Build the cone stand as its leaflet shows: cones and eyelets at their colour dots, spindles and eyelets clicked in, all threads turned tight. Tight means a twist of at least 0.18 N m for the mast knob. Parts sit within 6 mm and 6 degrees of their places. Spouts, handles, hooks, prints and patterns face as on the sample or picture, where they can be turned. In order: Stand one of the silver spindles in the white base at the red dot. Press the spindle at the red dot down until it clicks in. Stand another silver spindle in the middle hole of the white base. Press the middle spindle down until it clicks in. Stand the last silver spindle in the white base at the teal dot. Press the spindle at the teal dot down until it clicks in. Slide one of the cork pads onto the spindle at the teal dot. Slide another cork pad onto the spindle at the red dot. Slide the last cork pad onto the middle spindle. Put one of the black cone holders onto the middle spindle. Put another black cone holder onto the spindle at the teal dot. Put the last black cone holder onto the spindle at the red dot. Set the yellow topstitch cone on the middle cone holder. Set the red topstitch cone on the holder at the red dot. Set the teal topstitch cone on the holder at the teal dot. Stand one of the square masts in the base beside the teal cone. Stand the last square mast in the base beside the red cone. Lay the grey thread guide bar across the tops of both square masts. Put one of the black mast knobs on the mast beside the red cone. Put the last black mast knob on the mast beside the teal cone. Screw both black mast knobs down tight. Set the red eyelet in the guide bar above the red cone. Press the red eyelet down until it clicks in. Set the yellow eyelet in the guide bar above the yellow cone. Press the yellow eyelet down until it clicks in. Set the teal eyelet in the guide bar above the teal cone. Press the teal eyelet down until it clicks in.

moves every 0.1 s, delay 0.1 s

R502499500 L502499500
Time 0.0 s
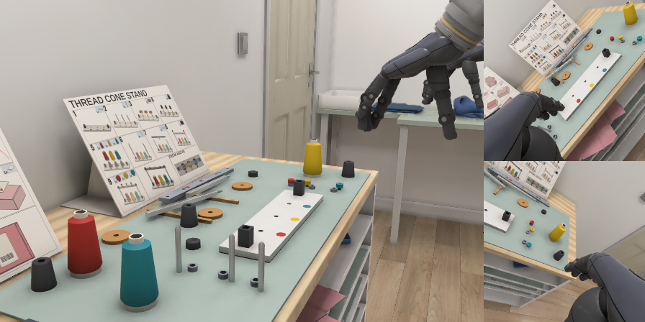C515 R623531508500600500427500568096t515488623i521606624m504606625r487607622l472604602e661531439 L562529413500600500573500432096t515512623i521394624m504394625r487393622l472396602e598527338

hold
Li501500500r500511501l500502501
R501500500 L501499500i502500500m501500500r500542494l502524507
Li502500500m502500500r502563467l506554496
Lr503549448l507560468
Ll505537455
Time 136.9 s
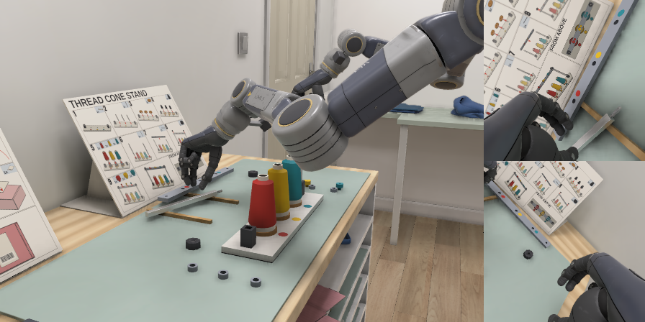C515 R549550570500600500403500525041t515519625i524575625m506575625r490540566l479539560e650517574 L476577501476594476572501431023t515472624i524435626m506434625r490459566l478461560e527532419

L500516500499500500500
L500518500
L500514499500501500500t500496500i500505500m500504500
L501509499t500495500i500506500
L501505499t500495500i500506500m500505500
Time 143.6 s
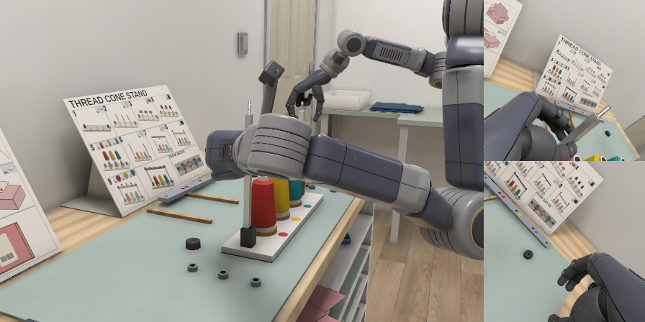C515 R549550570500600500403500525041t515519625i524575625m506575625r490540566l479539560e650517574 L503543437535532588593496465006t516465625i524445626m506444625r490458556l478458551e578560396

L502496499
L502493499
L502494498
hold
hold
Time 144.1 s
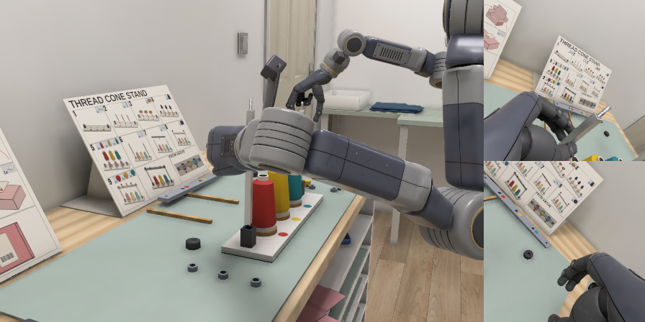C515 R549550570500600500403500525041t515519625i524575625m506575625r490540566l479539560e650517574 L503542436535532588593496465006t516465625i524445626m506444625r490458556l478458551e578560395

hold
L501501500
L501502499
L501503498
L501503499
L501503499
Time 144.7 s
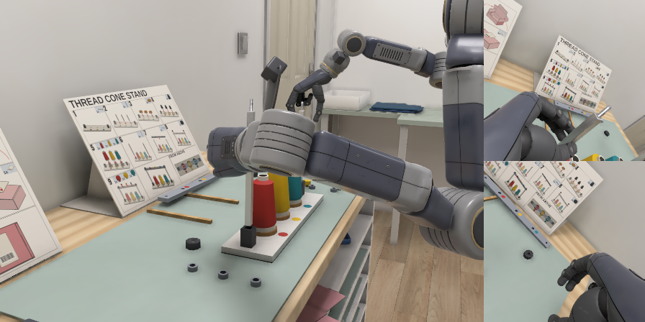C515 R549550570500600500403500525041t515519625i524575625m506575625r490540566l479539560e650517574 L503542436535532588593496465006t516465625i524445626m506444625r490458556l478458551e578560396

L501503499t502475490m500509495
L501503499
L501504500
L501503500
L501501499500500500500
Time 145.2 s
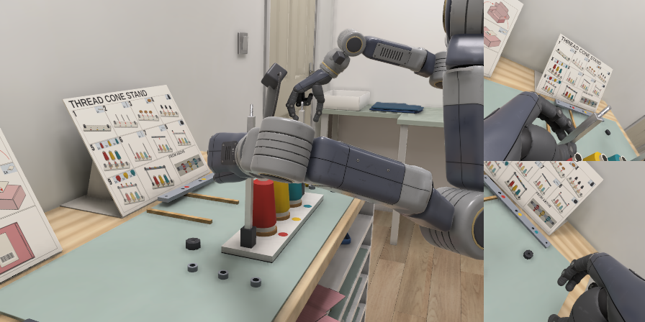C515 R549550570500600500403500525041t515519625i524575625m506575625r490540566l479539560e650517574 L503545436535532588594496465006t515465625i524445626m507444625r490458556l478458551e579560397

hold
hold
hold
L499503499500501500500
L498506499501502499500
L499509500
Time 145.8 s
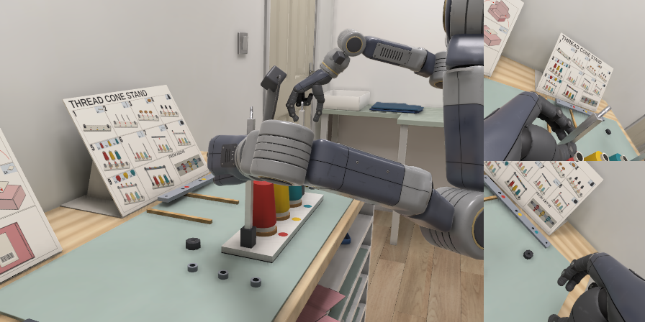C515 R549550570500600500403500525041t515519625i524575625m506575625r490540566l479539560e650517574 L503546436535532588593496464006t515465625i524445626m507444625r490458556l478458551e579560396

L501510500
L501509500
L501507499t502481493i497510496m499507497
L501505499t501494498i499503499m500502499
L501503499t500501500i500499500m500499500
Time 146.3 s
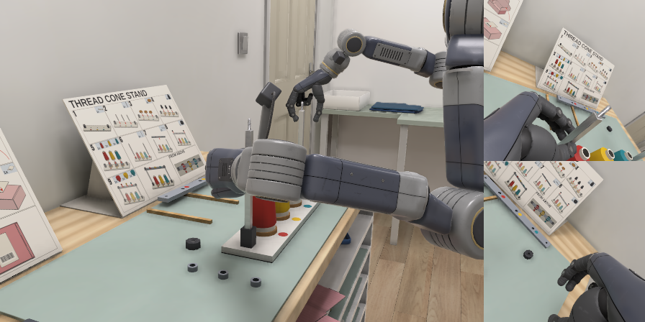C515 R549550570500600500403500525041t515519625i524575625m506575625r490540566l479539560e650517574 L503551436537531588593495463006t515465625i524445626m507444625r490458556l478458551e579560397

L501502499t500502500i500498500m500498500
Lt500503500i500497500m500497500
Lt500504500i500496500m500496500
Lt500507499i500490499m500492500r500500503l500502503
Lt500504499m500494500r500501504l500501503
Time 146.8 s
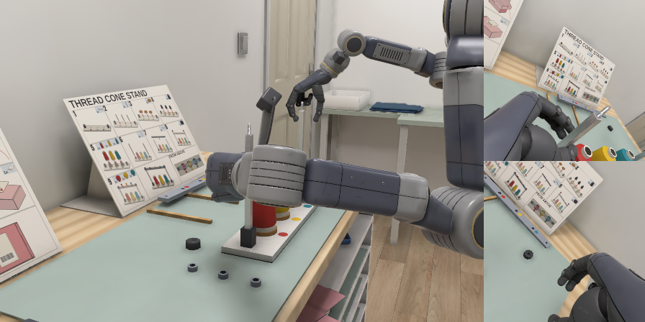C515 R549550570500600500403500525041t515519625i524575625m506575625r490540566l479539560e650517574 L503552436537531588593495463012t515469625i524442626m507440625r490458556l478458551e580560398

Rt500498500i499502500m500498500 Lt500502500i500495500r500502507l501502505
Rt500490501i498511502m499486492 Lm499499500r500500504l501500503
Rt500480501i496522501m499475476 Lr500499503l500500503
Rt500476499i495522499m500473460 Lr500500502l500500502
Rt501483499i495517497m499486465 Lr500500502
